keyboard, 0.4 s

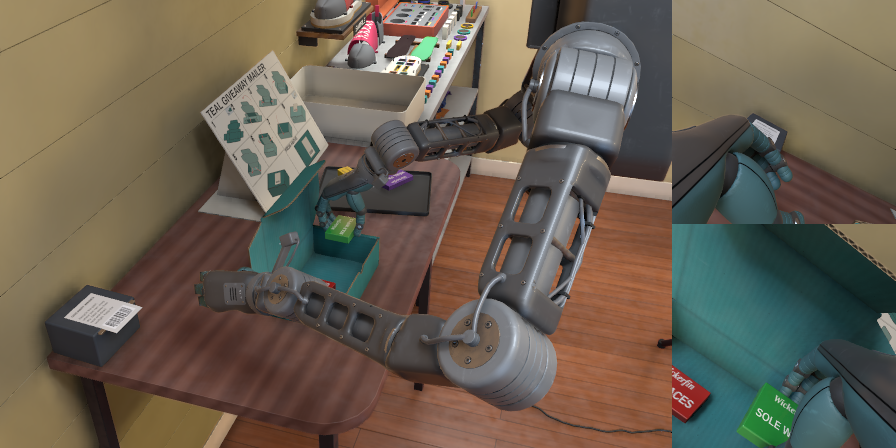R -1 800 1245, 0 100 -1, -94 1 35, 47, tips 16 14 124, 21 77 125, 4 77 125, -13 76 121. L -192 728 981, -11 50 86, 99 0 12, 31, tips 15 -24 124, 21 -70 125, 4 -70 125, -12 -70 122. Base. Camera 1741, -1 54 84, 100 2 0

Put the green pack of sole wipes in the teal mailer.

R> a18 f67 s23 e1 x15
